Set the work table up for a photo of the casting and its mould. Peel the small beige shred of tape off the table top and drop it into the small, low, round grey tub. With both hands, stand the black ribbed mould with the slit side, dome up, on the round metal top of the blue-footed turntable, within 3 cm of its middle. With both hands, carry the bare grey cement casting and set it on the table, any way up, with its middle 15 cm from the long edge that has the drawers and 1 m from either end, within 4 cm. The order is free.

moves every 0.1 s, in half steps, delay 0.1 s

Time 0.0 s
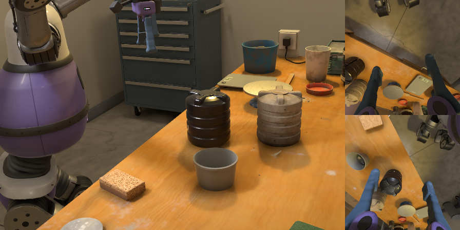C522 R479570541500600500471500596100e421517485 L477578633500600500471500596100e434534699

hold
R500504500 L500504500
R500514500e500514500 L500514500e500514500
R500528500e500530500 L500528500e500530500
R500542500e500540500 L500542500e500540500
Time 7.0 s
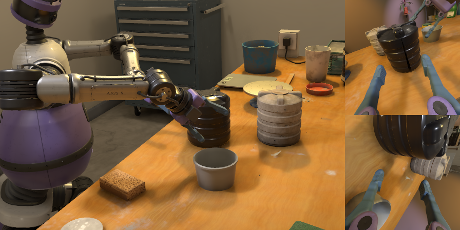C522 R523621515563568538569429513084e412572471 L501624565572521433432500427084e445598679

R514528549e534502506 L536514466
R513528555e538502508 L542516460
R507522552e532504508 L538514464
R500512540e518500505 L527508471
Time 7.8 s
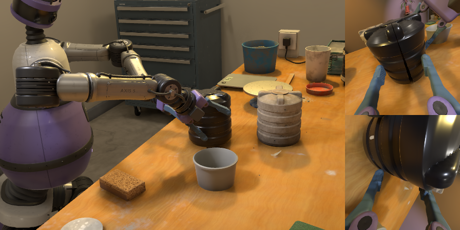C522 R526627529564568537569429511085e421572473 L512628555573521435433500426085e444602665

hold
Re500514496
Re500534490
Re501548486
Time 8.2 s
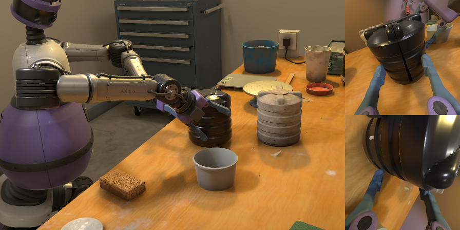C522 R526627529564568537569429511085e421573473 L512628555573521435433500425085e444602665

Re499550486
Re502548490
Re500540492
Re506538496
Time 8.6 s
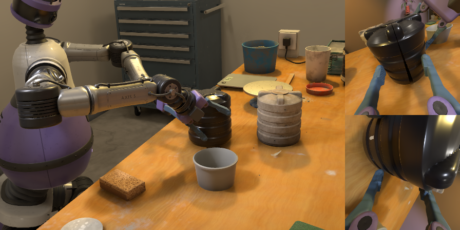C522 R526627529564568537569429511085e420583470 L512628555573521435433500425085e444602665

Re502530496
Re504524498
Re504526498
hold
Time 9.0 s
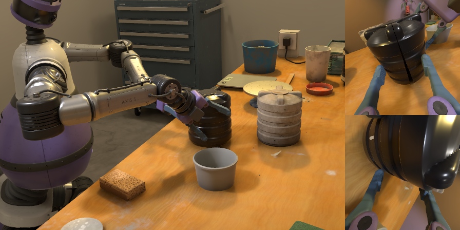C522 R526627529564568537570429511085e420589469 L512628555573521435433500425085e444602665

Re504518498
hold
Re506518498
hold
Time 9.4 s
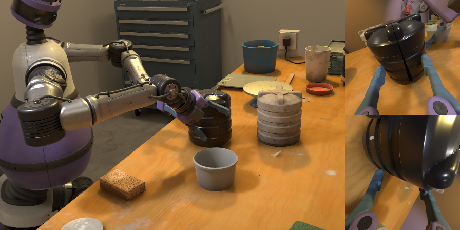C522 R526627528564568537569429511085e421592469 L512628555573521435433500425085e444602665

Re506516500
hold
hold
hold
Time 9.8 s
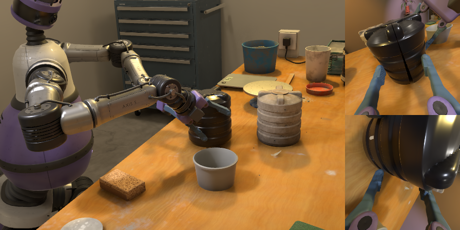C522 R526627529564568537569429511085e421595469 L512628555573521435433500425085e444602665

L501500486
R493502516 L503496486
R495484520 L504478490
R499460526 L508454494
R506440536498490502500 L514432503500502500500
R518432547 L521424515
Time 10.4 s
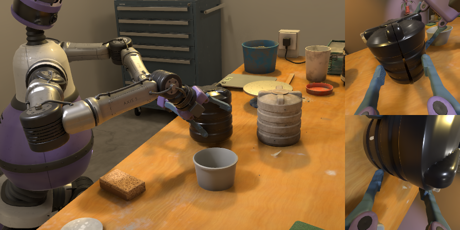C522 R526622529564568537569429511085e422595469 L513624556573521435433500426085e444598665

R531444564500488500500 L537434532500500500500
R542462578500488500500 L548452544500500500500
R550478587498488500500 L556468553500498498500
R554484589498486500500 L557476557500498498500
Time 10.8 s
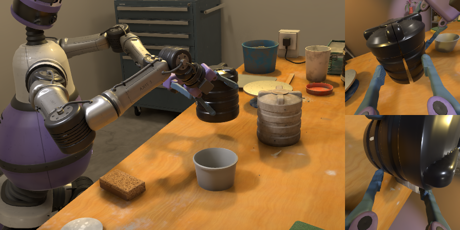C522 R534610539562568539570429513085e438600475 L520611564574521437435500424086e444586670

R554488589498486500500 L557480557500498500500
R554492591498486500500e579502566 L557482557500498500500
R552494591498486498500 L555484557500498498500
R552494591498486498500 L555486559500498498500
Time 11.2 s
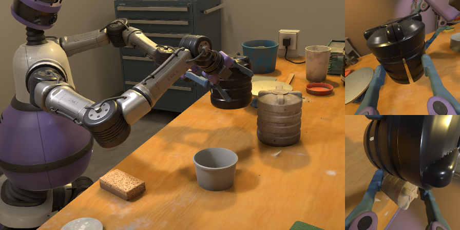C522 R548606554560568542569430516085e456602488 L533608579577521440439500421086e443582676

R554500591498486500500 L557490557500496500500
R554502591496486500500 L559492557500496500500
R552502591496486498500 L557494557500498498500
R552504591498486498500 L557496559500498498500
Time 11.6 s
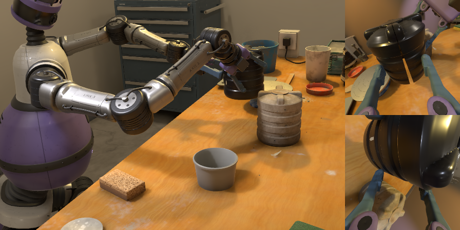C522 R562605570558568545569430519085e470602505 L545606595580521444443500418085e443581679

R552508591498486498500 L557500559500496500500
R552508591496486498500 L557502557500496500500
R552506591496486498500 L559502559500496500500
R550508589496486498500 L555502557500496498500
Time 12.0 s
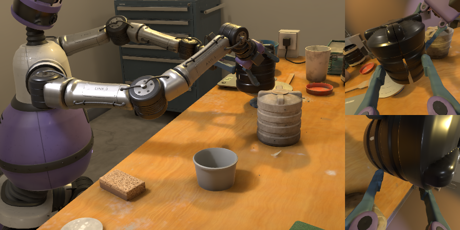C522 R575606586556568548568430522085e479599525 L558607610582521447446500416085e443581676

R538514576496488498500 L546506542500496498500
R523520559496490496500 L533516528
R508526538496490496500 L518520507
R495526526496490498500 L506520494
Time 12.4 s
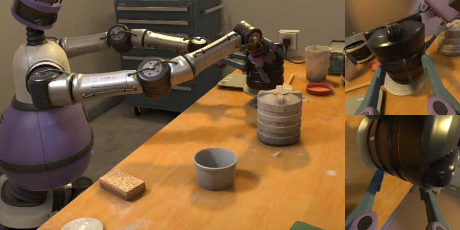C522 R586609599554568549567429524085e483593547 L568610622584521450448500414085e444589669

R489516519 L500510490
L498502490
hold
R489504519
